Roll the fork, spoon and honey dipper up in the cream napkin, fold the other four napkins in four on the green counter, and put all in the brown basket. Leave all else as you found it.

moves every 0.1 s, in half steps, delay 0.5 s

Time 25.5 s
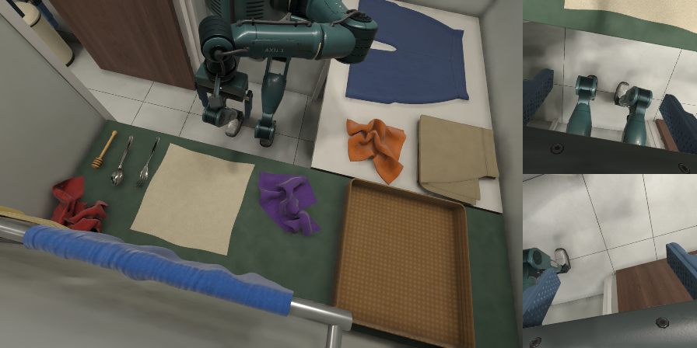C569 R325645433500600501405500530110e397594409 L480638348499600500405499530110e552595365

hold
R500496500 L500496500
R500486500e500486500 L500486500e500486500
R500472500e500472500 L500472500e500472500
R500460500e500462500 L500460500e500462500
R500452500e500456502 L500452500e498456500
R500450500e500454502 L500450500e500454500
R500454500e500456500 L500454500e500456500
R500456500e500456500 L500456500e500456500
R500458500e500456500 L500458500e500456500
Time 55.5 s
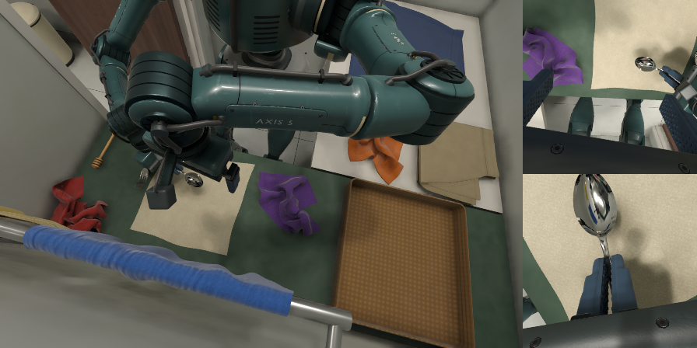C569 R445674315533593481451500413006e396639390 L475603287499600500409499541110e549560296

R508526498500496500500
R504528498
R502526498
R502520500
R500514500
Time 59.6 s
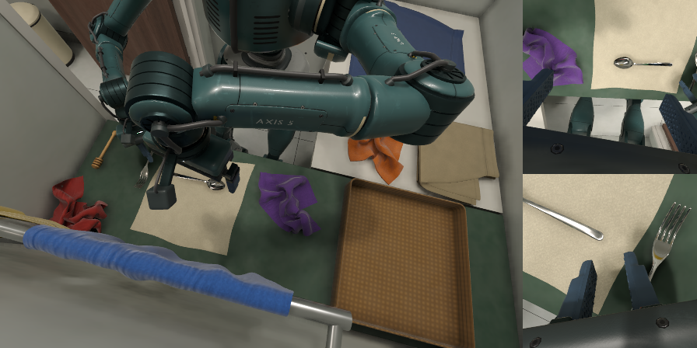C569 R424672327513593465406500466030e388637414 L475603287499600500409499541110e549560296

R482514508500530500500
R484514508500530500500
R490516504500524500500
R494518500500516500500
R496524500
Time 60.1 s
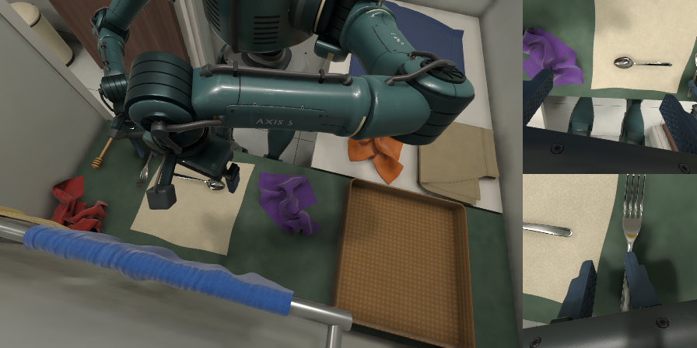C569 R416675331502593462400500494030e389638420 L475603287499600500409499541110e549560296

R498528498500502500500
R498528496
R498526496
R498522498
R500514498
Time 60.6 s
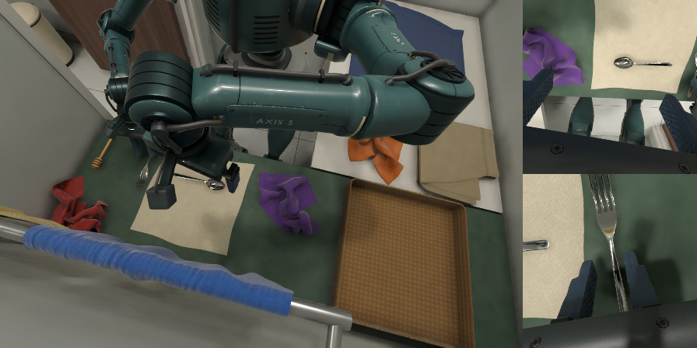C569 R413679332494593463401500516030e391641422 L475603287499600500409499541110e549560296

R500508498
hold
hold
hold
R500498500500500500470
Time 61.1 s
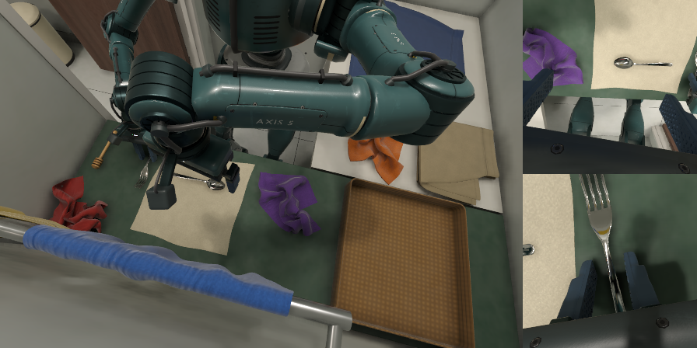C569 R412686331494593463401500516030e393642422 L475603287499600500409499541110e549560296

hold
hold
hold
hold
hold
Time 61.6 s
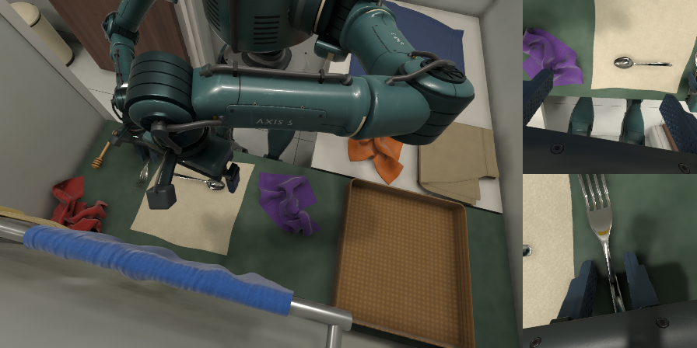C569 R412687331494593463401500516025e393642422 L475603287499600500409499541110e549560296

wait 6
R502486500
R502470500
R504458498
R506454498500498500500
R510462496500488500500
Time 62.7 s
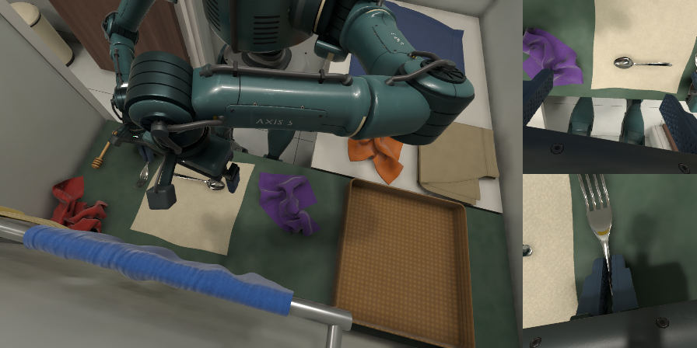C569 R412687331494593463401500516007e393642422 L475603287499600500409499541110e549560296

R514474494500478500500
R520482492500474500500
R522486490500470500500
R524488488500468500500
R526488488500470500500
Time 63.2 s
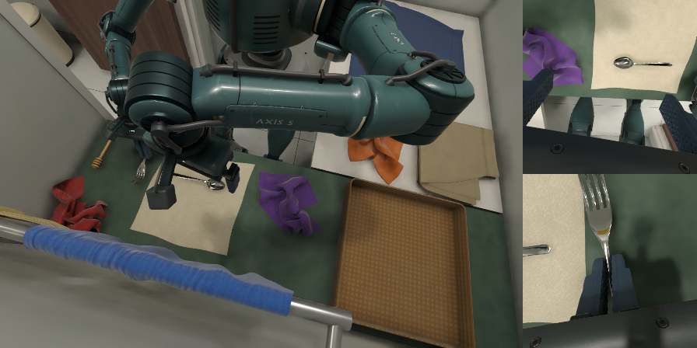C569 R414677330495593463401500513007e391641420 L475603287499600500409499541110e549560296

R530490486500470500500
R532492484500470500500
R532492482500468500500
R532492484500470500500
R534492484500470500500
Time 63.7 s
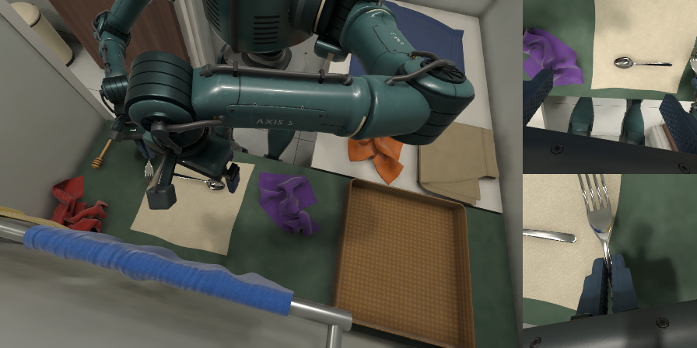C569 R420673328505593463401500485007e389639415 L475603287499600500409499541110e549560296

R534496484500470500500
R532496486500470500500
R532498486500468500500
R530500486500468500500
R530500486500470498500
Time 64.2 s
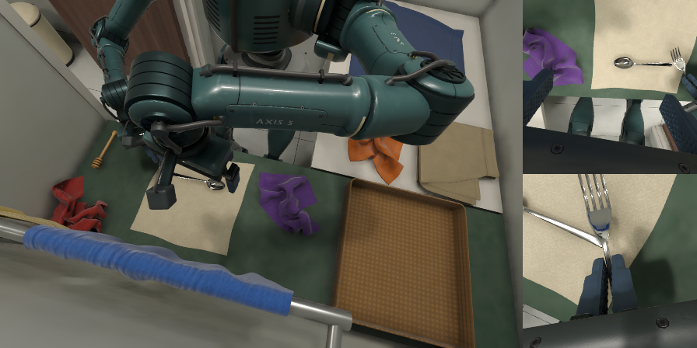C569 R429671323516593466410500457007e390639407 L475603287499600500409499541110e549560296

R532500486498470500500
R534504488498470500500
R534506486500470500500
R536506486500470500500
R534506486500470500500
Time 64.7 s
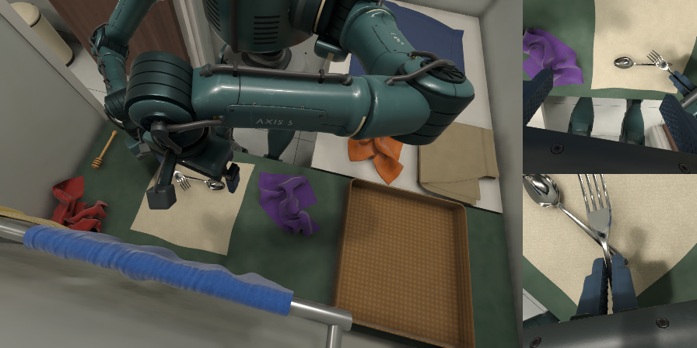C569 R437670319525593473426500433007e391638399 L475603287499600500409499541110e549560296

R530510488500470500500
R528510490500470500500
R524512492500470500500
R518514494500474500500
R514516498498480500500
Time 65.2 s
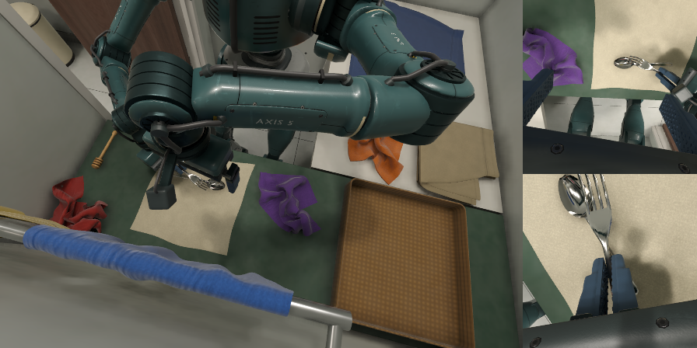C569 R447672315532593481449500414007e395638390 L475603287499600500409499541110e549560296

R510522498498488500500
R506526498
R502522500
R500514500
R500508500
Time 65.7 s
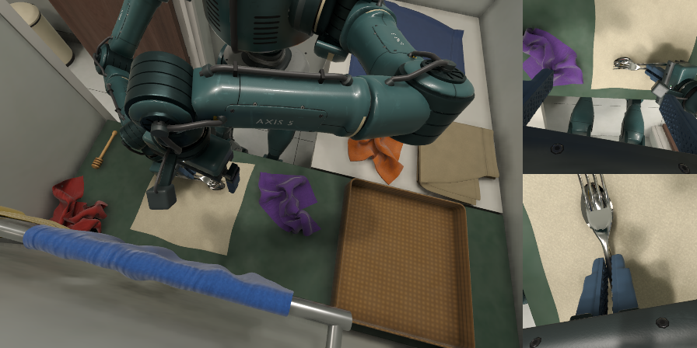C569 R453676314536593489472500404007e398638384 L475603287499600500409499541110e549560296

hold
hold
hold
R500502500
R500504500
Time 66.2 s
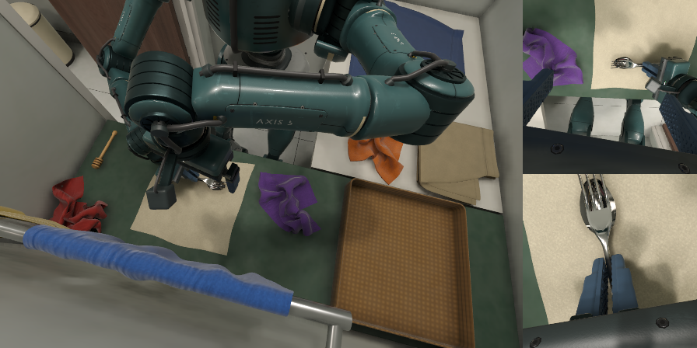C569 R454681313536593490474500404007e399639385 L475603287499600500409499541110e549560296

R500506500
R500504500
R500504500
R500506500
R500506500
R500506500
R500506500
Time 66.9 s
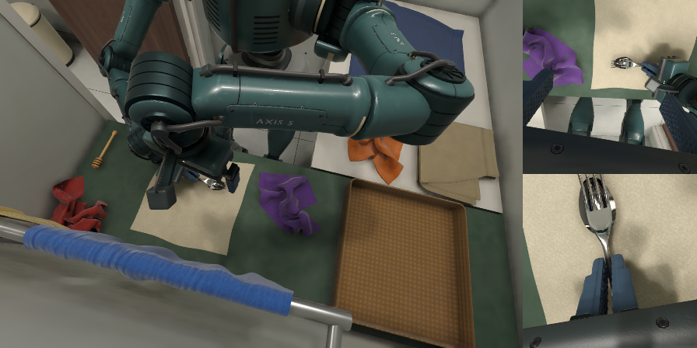C569 R454682313536593490474500404007e400640385 L475603287499600500409499541110e549560296

R500506500
R500504500
R500504500
R500506500
R500506500
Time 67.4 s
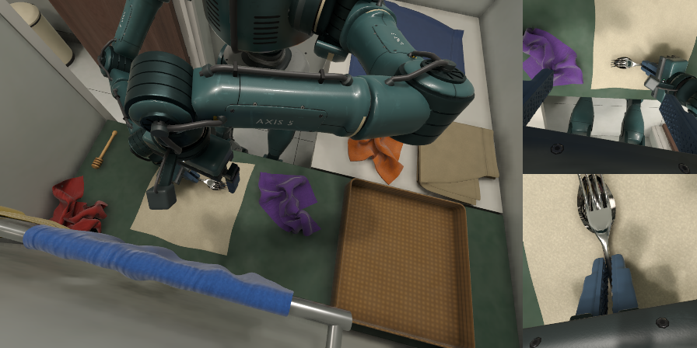C569 R454683313536593490474500404007e400640385 L475603287499600500409499541110e549560296

R500500500
hold
hold
hold
hold
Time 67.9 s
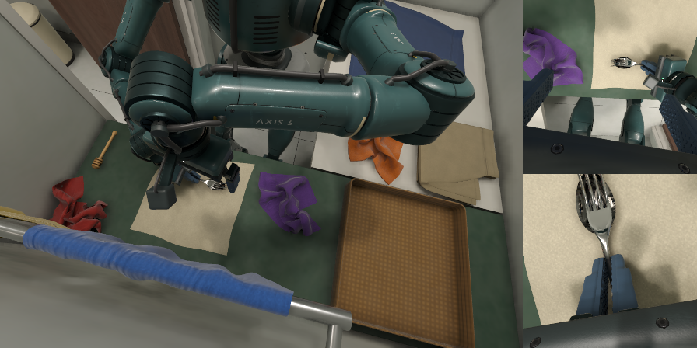C569 R454684313536593490474500404007e400640385 L475603287499600500409499541110e549560296

hold
R500500500500500500519
hold
hold
hold
hold
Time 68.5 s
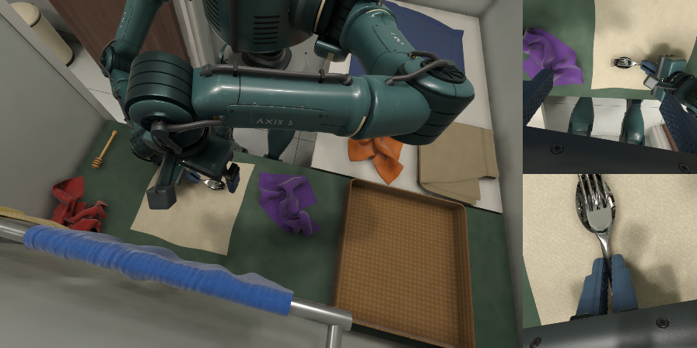C569 R454684313536593490474500404007e400640385 L475603287499600500409499541110e549560296

hold
hold
hold
R498486500
R496470502
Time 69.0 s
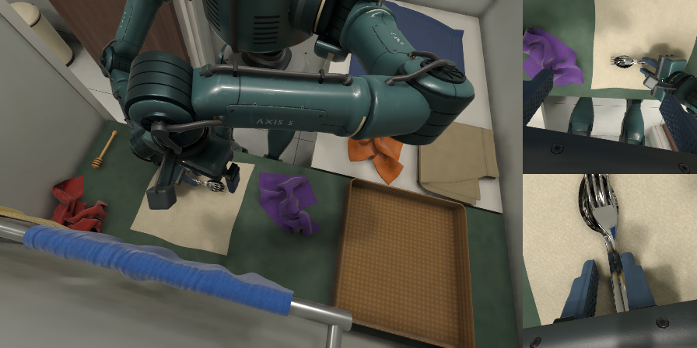C569 R454684313536593490474500404026e400640385 L475603287499600500409499541110e549560296

R490460502
R488458504500504500500
R482468504498514502500
R476478506496524506500
R470486508494528506500
R466488512494530506500
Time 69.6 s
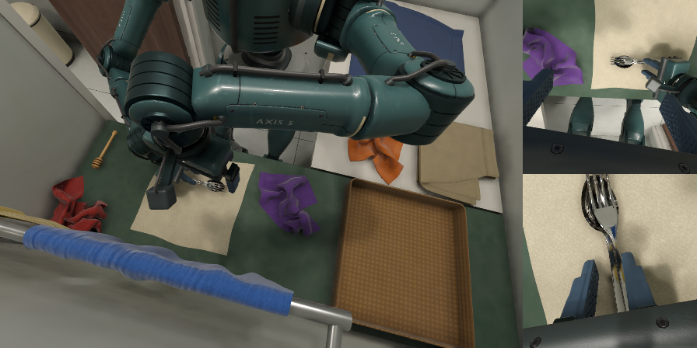C569 R453679314536593490474500404026e399639385 L475603287499600500409499541110e549560296

R462490514494530506500
R460490516494530506500
R456492518494530506500
R452492520494530506500
R450492520494530506500
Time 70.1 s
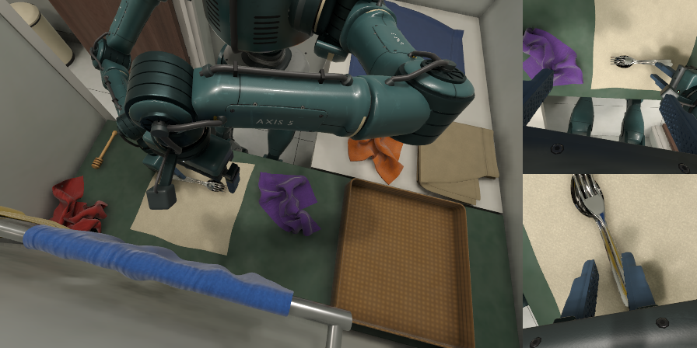C569 R446673316529593479454494411026e394638391 L475603287499600500409499541110e549560296

R450494522494530506500
R448496522494530506500
R448496520494528506500
R446498519494530506500
R448498518496530506500
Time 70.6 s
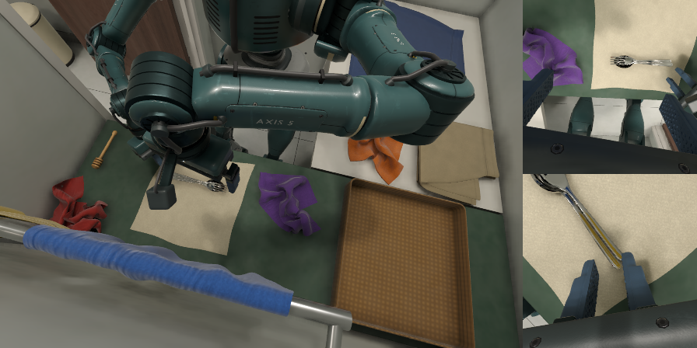C569 R433670321515593467432486428026e389636402 L475603287499600500409499541110e549560296

R448498516496530506500
R448500514498530506500
R448502514498530506500
R446504515500530506500
R444504515502530506500
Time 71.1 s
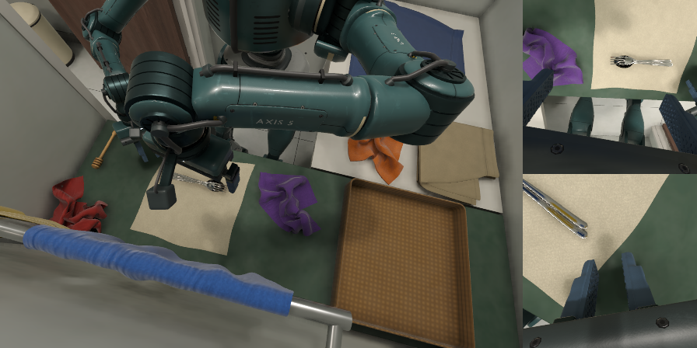C569 R419669326500592460415478451026e385634413 L475603287499600500409499541110e549560296

R440504515502532506500
R442506515502532506500
R440506515502530506500
R442508513502530504500
R444510511502532504500
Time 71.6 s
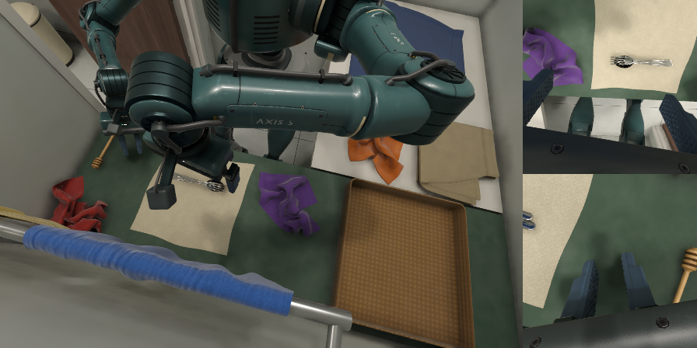C569 R404669330483591461407473477026e383632418 L475603287499600500409499541110e549560296

R450510510502532506500
R454510508502530506500
R458510508502530506500
R464512506500528506500
R470516504500518504500
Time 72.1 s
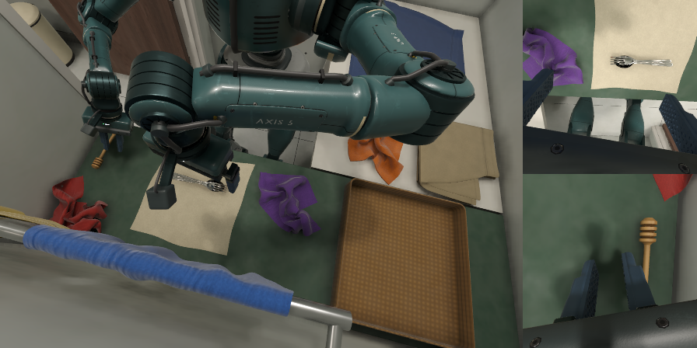C569 R388671334468590470405468505026e383631420 L475603287499600500409499541110e549560296

R474522500500508502500
R480524498
R486526498
R492520498
R494514500
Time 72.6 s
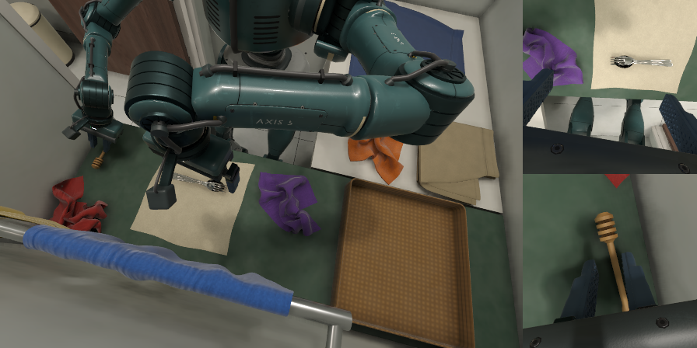C569 R378675335458588480411464528026e384633419 L475603287499600500409499541110e549560296

hold
R500502500
hold
hold
hold
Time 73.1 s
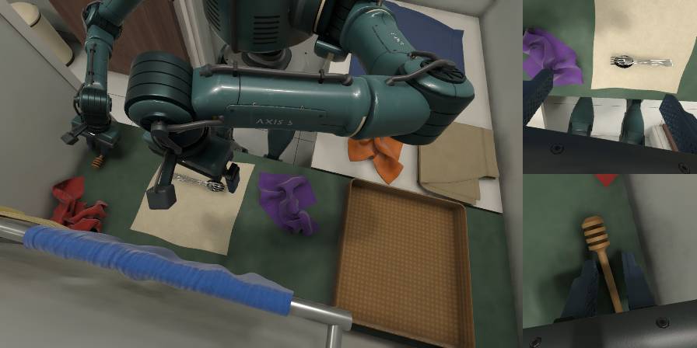C569 R374680335457588481411463529026e385633419 L475603287499600500409499541110e549560296

R500502500
R500506500
R500508500
R500508500
R500508500
R500506500
R500506500
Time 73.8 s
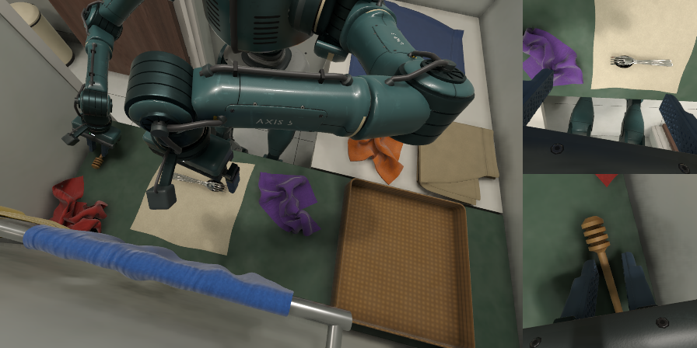C569 R374681335457588481411463529026e385634419 L475603287499600500409499541110e549560296

R500508500
R500508500
R500506500
R500506500
R500508500
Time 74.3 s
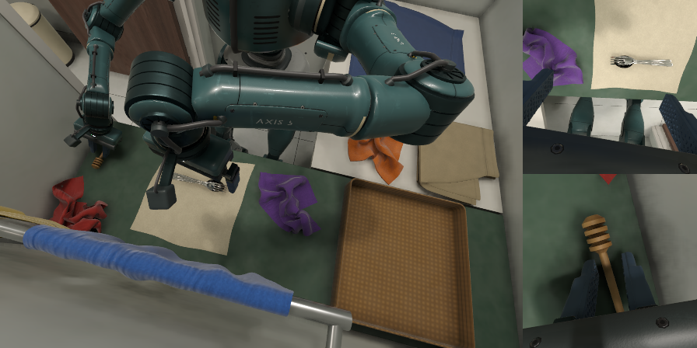C569 R374683335457588481411463529026e385634419 L475603287499600500409499541110e549560296

R500508500
R500506500
R500500500
hold
hold
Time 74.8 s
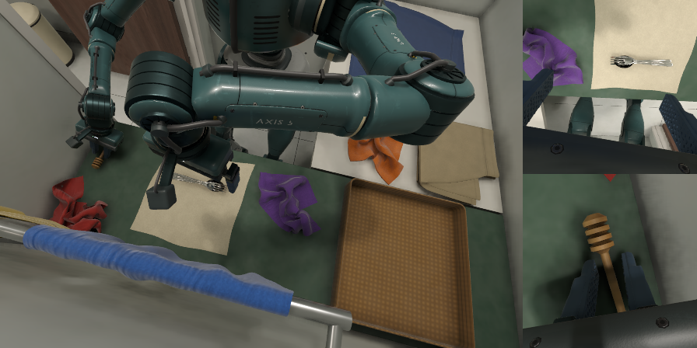C569 R374685335457588481411463529026e386635419 L475603287499600500409499541110e549560296

hold
hold
hold
R500502500500500500475
hold
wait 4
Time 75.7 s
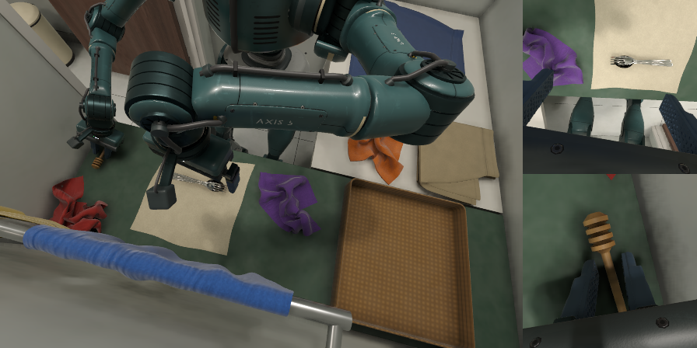C569 R374685335457588481411463529019e386635419 L475603287499600500409499541110e549560296

hold
R502490500
R506476500
R512464498
R518460498500498500500
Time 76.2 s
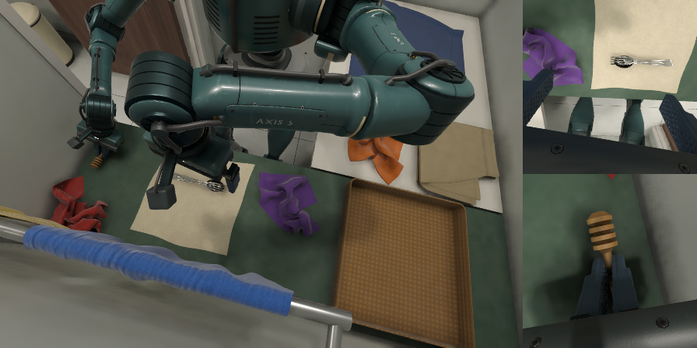C569 R374686335457588481411463529007e386635419 L475603287499600500409499541110e549560296

R524466498500490500500
R528474496500482500500
R536480494500476500500
R544484494500472500500
R550486494500470500500
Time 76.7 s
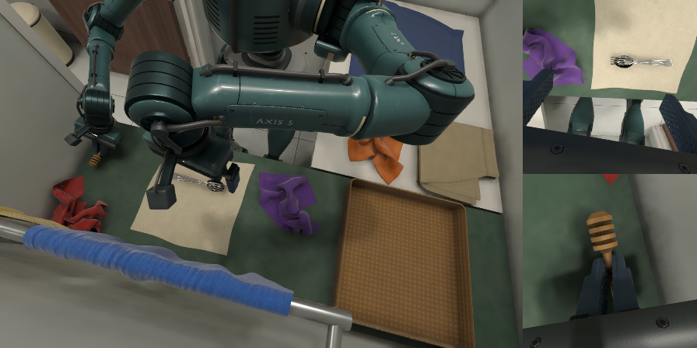C569 R376679335457588480411463528007e385634419 L475603287499600500409499541110e549560296

R554486491500470500500
R558488489500470500500
R562490489500470500500
R562490491500470500500
R562492491500470500500
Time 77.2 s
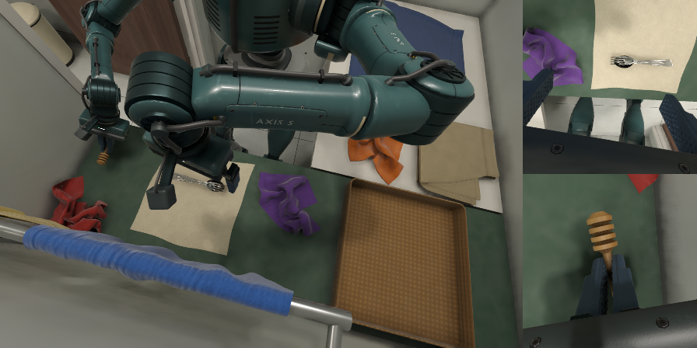C569 R387673333463588471407463507007e384632420 L475603287499600500409499541110e549560296

R562494489500470500500
R560494487500470500500
R556496487500470498500
R552500488500470498500
R552502488500470500500
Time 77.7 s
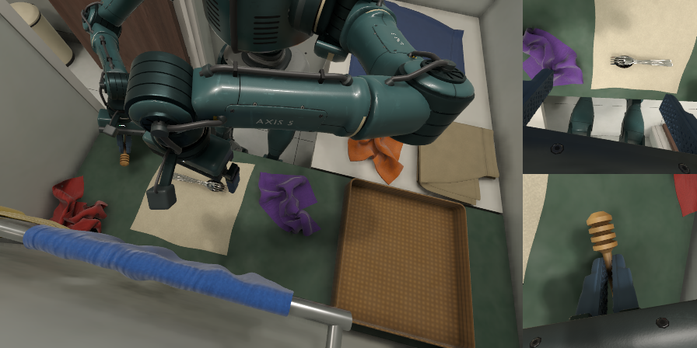C569 R404670331472588462409463481007e385634417 L475603287499600500409499541110e549560296

R554502485500470500500
R554504485500470500500
R554506485500470500500
R554506485500470500500
R554508485500468500500
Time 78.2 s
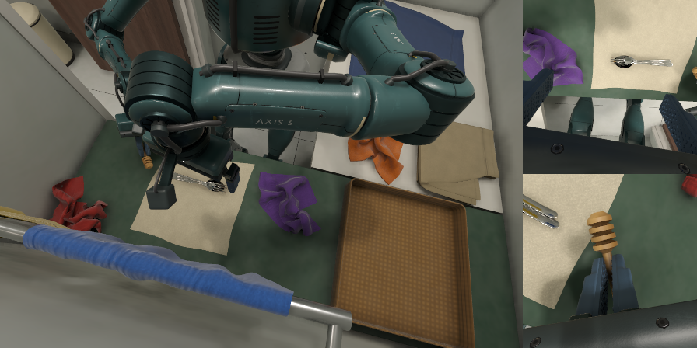C569 R419670328484588456418464456007e386636413 L475603287499600500409499541110e549560296

R552510488500470500500
R548510488500470500500
R546510490500470500500
R540512490500470500500
R534514492500470498500
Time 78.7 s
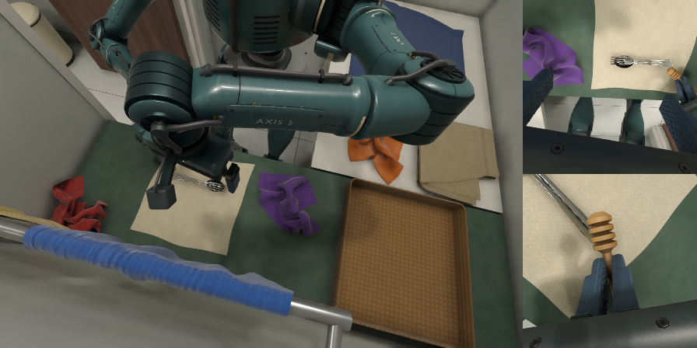C569 R433671324498588453434464434007e389638407 L475603287499600500409499541110e549560296

R528514494500470498500
R518514496498478500500
R512516498500486500500
R508522498500492500500
R506524494
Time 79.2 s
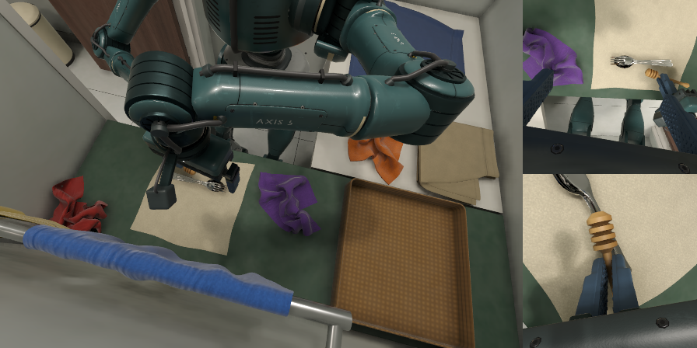C569 R445675321511588455455464418007e391639402 L475603287499600500409499541110e549560296

R504526494
R502524496
R500520498
R500514500
hold
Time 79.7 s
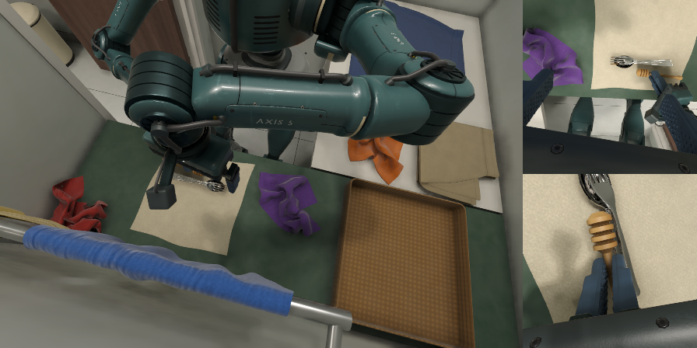C569 R449680320517588456466464413007e392640401 L475603287499600500409499541110e549560296

hold
R500500498
hold
R500500500500500500511
hold
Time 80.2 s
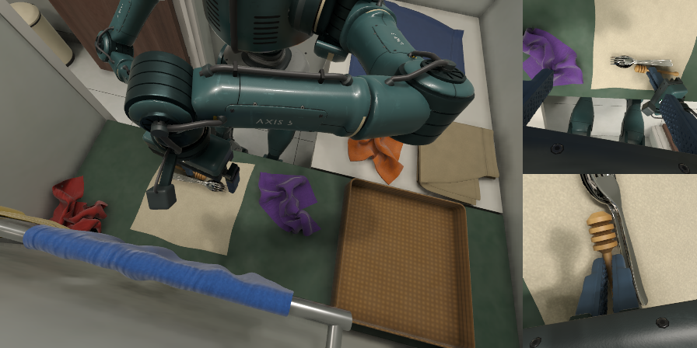C569 R449685319517588456466464413007e393641402 L475603287499600500409499541110e549560296

R498502500
hold
hold
hold
R500486504 L504512504500506500494
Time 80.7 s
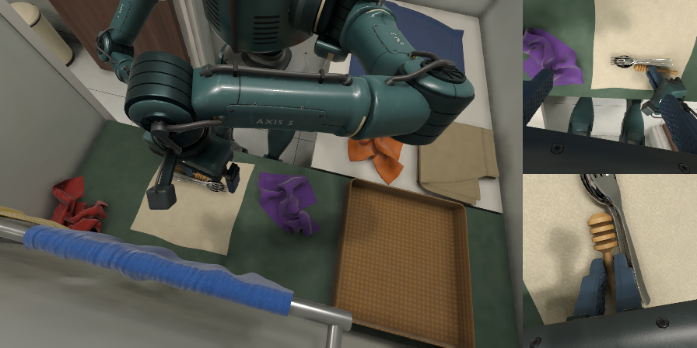C569 R449685319517588456466464413018e393641402 L475603287499600500409499541110e549560296

R498470510 L508528510500512500483
R494460514 L512542516500520498500
R492460516502500502500 L514552522500526498487
R492474514506500502500 L510554524500528500500
R494488512510500504503 L508552526500528500495
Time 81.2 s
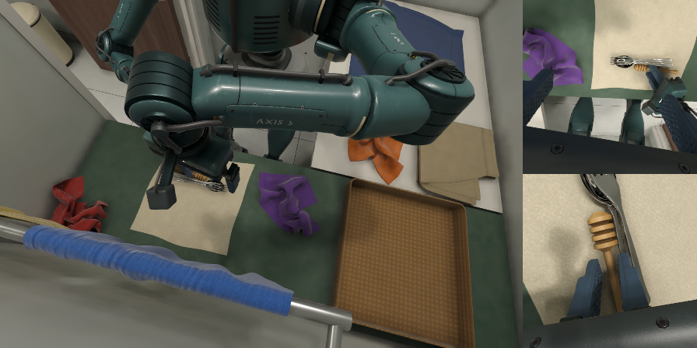C569 R449684320517588456466464413018e393641402 L475604288499600500410499543109e550561296

R492496512510498504500 L508550528502528500500
R494496512510498504500 L508548528502530500495
R492496510512498504500 L508546528500530500500e504514498
R492496510512498504503 L508548530500530500494
R492498510510500504500 L508546530500530500500
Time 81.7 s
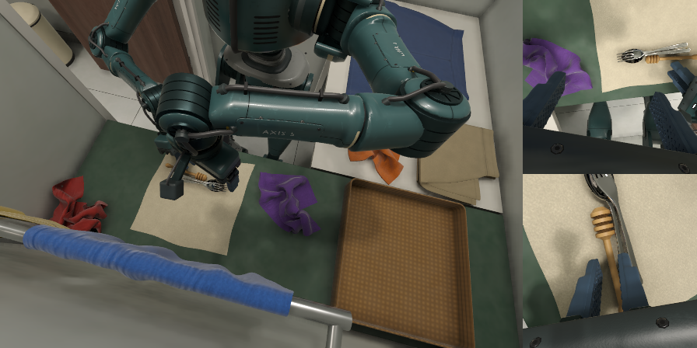C569 R447676323515590460466466412021e390638401 L478617293500600500422500562082e553567294

R494498508510500506500 L508544530500528500495
R494498510512498506500 L508544530500528500500
R492498510510498504500 L506544530502530500495
R490498508510500504500 L506544530502530500500
R492498508510500504504 L506542528500530500495
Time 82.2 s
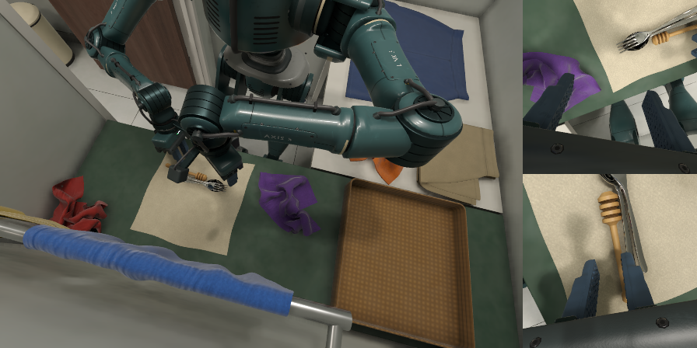C569 R445675326512594469468474409024e389636398 L480630301500600500443500582071e555573293

R494500508512498504500 L506542528500530500500
R494500508512498504500 L506542528500530500494
R494498508510500504500 L506542526500528500500
R494498508510500506503 L504542526500528500495e494514498
R494500508510498506500 L504542526500530500500
